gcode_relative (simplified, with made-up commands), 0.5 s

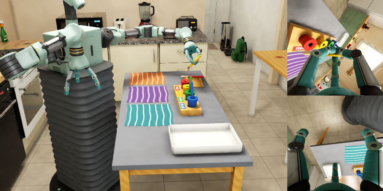R 342 -248 252, 0 0 -100, 0 100 0, 142, tips 0 -82 147, 71 41 147, -71 41 147. L 519 508 193, 62 -54 -57, 79 41 46, 7, tips 0 9 145, 6 -1 144, -16 -9 147. Base. Camera 1314 -1033 739, -56 72 -41, 80 60 -3

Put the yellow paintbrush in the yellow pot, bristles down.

T2 G91 G1 X9.9 Y-42.3 Z3.5 A-2.9 B-15.7 C-11.4 S0.0
